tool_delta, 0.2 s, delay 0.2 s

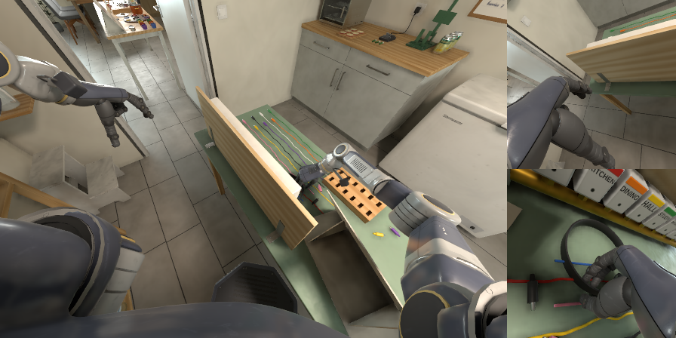R 235 691 395, -1 100 -1, -100 -1 -6, 16, tips 15 31 124, 24 63 126, 6 62 126, -10 40 66, -22 39 60. L -319 297 350, 0 100 0, -33 0 -95, 96, tips 15 12 123, 23 -106 124, 6 -106 125, -10 -40 66, -21 -39 60. Base. Camera 1469, 0 81 58, 100 0 0

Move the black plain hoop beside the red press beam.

R500500500500500500485t500507500i500491500m500493500r500500500l500500500 L500500500t500500500i500500500m500500500l500500500
